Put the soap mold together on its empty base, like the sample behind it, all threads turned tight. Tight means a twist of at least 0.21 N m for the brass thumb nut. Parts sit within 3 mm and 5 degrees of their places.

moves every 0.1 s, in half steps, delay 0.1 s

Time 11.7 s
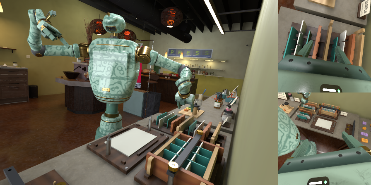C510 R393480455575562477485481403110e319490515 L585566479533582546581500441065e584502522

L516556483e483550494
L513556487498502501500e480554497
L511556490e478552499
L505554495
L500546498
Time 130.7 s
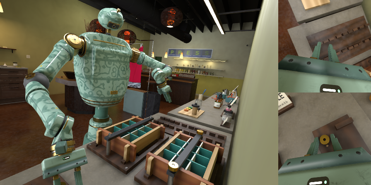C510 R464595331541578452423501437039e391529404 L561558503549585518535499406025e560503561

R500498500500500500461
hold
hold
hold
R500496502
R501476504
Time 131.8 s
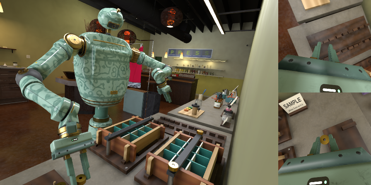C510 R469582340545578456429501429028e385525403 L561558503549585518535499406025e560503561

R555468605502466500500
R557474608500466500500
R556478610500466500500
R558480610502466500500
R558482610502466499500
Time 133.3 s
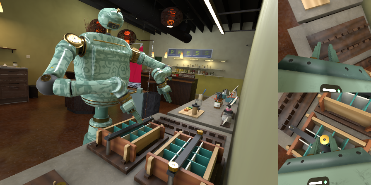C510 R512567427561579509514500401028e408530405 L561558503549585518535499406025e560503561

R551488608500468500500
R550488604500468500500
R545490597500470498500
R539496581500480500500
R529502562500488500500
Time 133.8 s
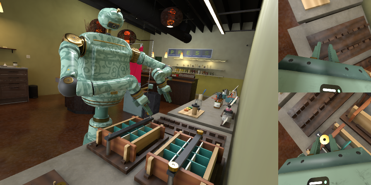C510 R524565453557579524539500408028e427530411 L561558503549585518535499406025e560503561

R516508537
R505510514
R499508504
hold
hold
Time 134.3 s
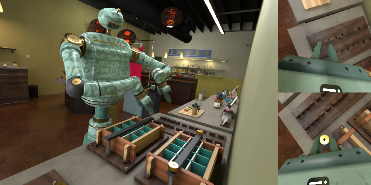C510 R526567458556579525541500409028e430532414 L561558503549585518535499406025e560503561

hold
R500502500
R500508498500500498500
R500512498
R499514498
R500514500
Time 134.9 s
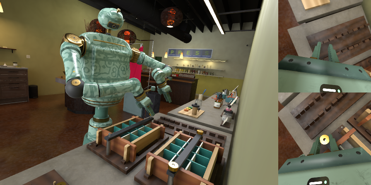C510 R527569458557578526541500409028e429532415 L561558503549585518535499406025e560503561

R500512502
R500508502
R498504501
R498502501
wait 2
R498502501500500500512
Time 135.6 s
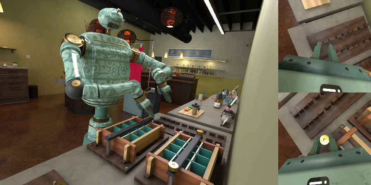C510 R527572458557578525541500409027e429534415 L561558503549585518535499406025e560503561

hold
hold
hold
R499484498
R496456493500500502500
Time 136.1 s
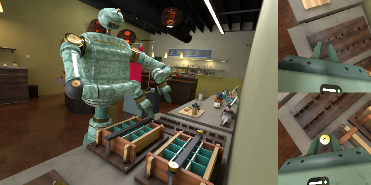C510 R527571458557578525541500409039e429533415 L561558503549585518535499406025e560503561

R485436476499502504500
R469434450496504507500
R452448425495506513500
R441466410494506515500
R436484403494506515500
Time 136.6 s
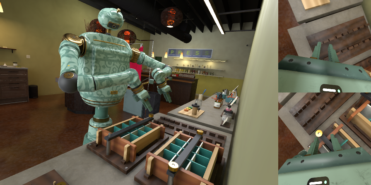C510 R517557444551583521537500407039e423523404 L561558503549585518535499406025e560503561

R435498401494506515500
R433504400494506517500
R431510400494506517500
R433516400494506517500
R433520402494508517500
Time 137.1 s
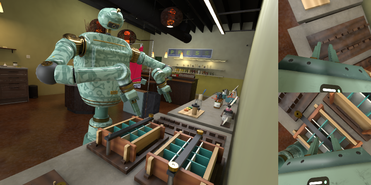C510 R502558420542590514533500405039e410516396 L561558503549585518535499406025e560503561

R433522402494508517500
R433522402494506515500
R435524402496506516500
R434526404496506518500
R434526404494508517500
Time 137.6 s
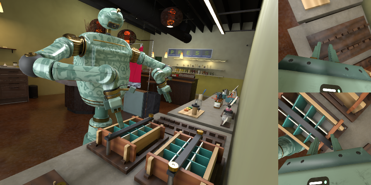C510 R485564394529595509527501404039e397509392 L561558503549585518535499406025e560503561

R434526404494508515500
R432528404496506516500
R434530406496506518500
R436532407496506518500
R436532407494506517500
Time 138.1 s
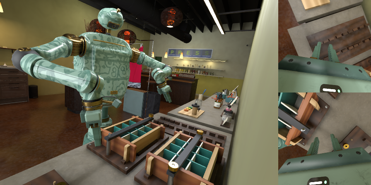C510 R468572369515599504521501402039e392505391 L561558503549585518535499406025e560503561

R437532409494508515500
R440536416496506516500
R447536426497506514500
R458534441496504509500
R472528461497502505500
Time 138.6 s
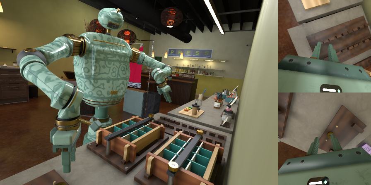C510 R452582346502600501515500401039e398506391 L561558503549585518535499406025e560503561

R486522480
R496514493
hold
hold
hold
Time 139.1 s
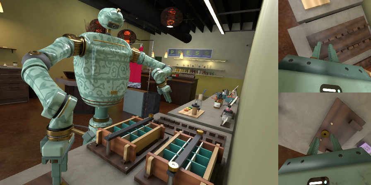C510 R450585343501600500515500401039e401507391 L561558503549585518535499406025e560503561

hold
R500516498
R499532498
R498542500
R500540500
R500532500
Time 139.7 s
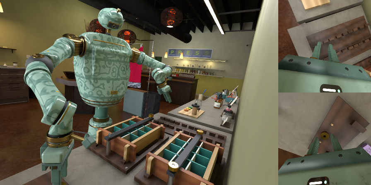C510 R450592343501600500515500401039e405511393 L561558503549585518535499406025e560503561

R500522500
R500510500
hold
hold
R500500500500500500461 L500500500500500500515
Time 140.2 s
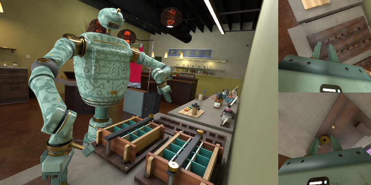C510 R450596343501600500515500401039e407513394 L561558503549585518535499406025e560503561

hold
hold
hold
R500496502 L496498499500498500500
R503478505500498500500 L485496484499492504500
R506456512500494500500 L473496467496484507500
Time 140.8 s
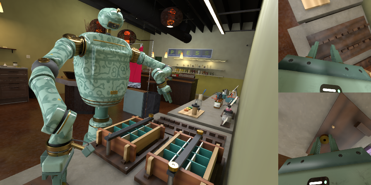C510 R450596343501600500515500401027e407513394 L561558503549585518535499406040e560503560

R517440531500484500500 L463498456493474511500
R528436554502474500500e457474490 L461500456493466513500
R540438573502468500500 L460500454492464515500
R546444583502466500500 L461500454491464514500
R547450587502464500500 L460500454489464512500
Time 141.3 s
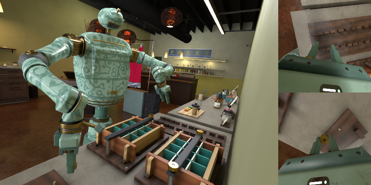C510 R456582353501600500531499405027e397506391 L552558492535590524556500417040e561501546

R547454587502464500500 L460498454489464512500
R549456590502466500500 L460494452487464511500
R551458588502466500500 L462492452487464511500e492502465
R548462585500468500500 L462490452485464511500e491504467
R542468576500470500500 L462490452486464509500e492502471
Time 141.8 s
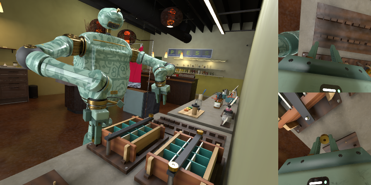C510 R469569378500600500561500421027e399501390 L541557478516596522582500443040e559500532

R533480561502478499500 L462488452484464508500
R524494545502486499500 L462488450484464507500
R514506528 L462490450484464507500
R507510512500498500500 L462494450483466504500
R501506502 L466504453483466504500
